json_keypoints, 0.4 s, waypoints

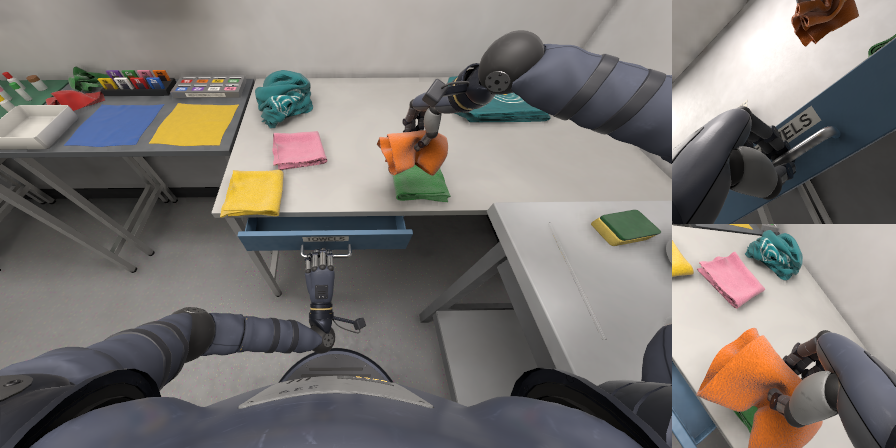R 579 -180 1021, 0 0 -100, 91 42 0, 18, tips 19 35 123, 20 68 125, 4 68 124, -12 65 122, -28 66 109. L 451 25 729, 96 1 -27, -27 0 -96, 0, tips 16 -41 122, 20 -52 123, 5 -52 122, -12 -54 122, -29 -57 109. Base. Head 0 56. Camera 123 0 1373, 56 0 -83, 0 -100 0
{"right": {"points": [579.8, -179.7, 1141.4, 562.5, -187.8, 1021.4, 596.5, -171.8, 1021.3], "thumb": [19.2, 35.3, 122.5], "index": [19.9, 68.1, 125.0], "middle": [3.8, 67.8, 124.4], "ring": [-12.2, 64.7, 121.8], "little": [-27.7, 66.3, 109.3]}, "left": {"points": [335.5, 23.4, 762.1, 448.2, 24.9, 719.7, 453.6, 24.8, 739.0], "thumb": [15.6, -41.4, 121.9], "index": [20.2, -51.5, 123.0], "middle": [4.7, -52.0, 122.0], "ring": [-12.5, -54.4, 121.6], "little": [-28.9, -57.3, 109.3]}, "base": [0.0, 0.0, 0.000], "head": [-0.001, 0.976]}

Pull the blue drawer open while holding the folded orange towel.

{"right": {"points": [578.2, -179.6, 1142.4, 567.8, -184.6, 1022.4, 588.4, -174.9, 1022.4], "thumb": [17.0, 48.4, 117.7], "index": [20.5, 58.2, 122.6], "middle": [4.2, 65.5, 123.5], "ring": [-12.1, 64.1, 121.7], "little": [-27.6, 66.9, 109.2]}, "left": {"points": [333.0, 23.2, 765.1, 445.7, 24.3, 722.7, 451.2, 24.4, 741.9], "thumb": [20.9, -75.6, 101.7], "index": [20.0, -35.7, 114.8], "middle": [4.7, -48.3, 121.1], "ring": [-12.5, -52.5, 121.7], "little": [-28.8, -53.6, 108.3]}, "base": [-47.6, 0.0, 0.001]}
